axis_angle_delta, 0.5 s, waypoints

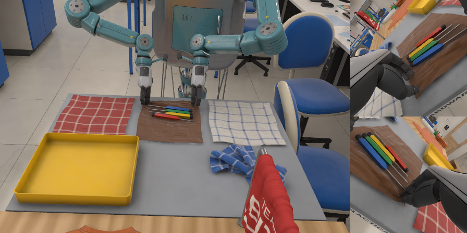R 381 -161 15, 3 0 -100, 99 13 3, 0, tips 14 43 124, 21 51 126, 4 50 125. L 352 28 25, 7 1 -100, -99 -12 -7, 25, tips 14 -27 124, 22 -67 126, 4 -66 125. Base. Camera 1446 62 685, -82 -8 -56, -13 99 5

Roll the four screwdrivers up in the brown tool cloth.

right position: 0.0 0.0 -0.1; thumb: 0.4 2.1 -0.9; index: -0.1 -1.5 -0.7; middle: 0.0 -0.7 -0.3
left position: 0.0 0.0 -0.6; gripper: 2.8; thumb: 0.1 0.1 0.0; index: -0.1 -0.2 0.0; middle: 0.0 -0.2 0.0
base: 0.0 0.0 0.0
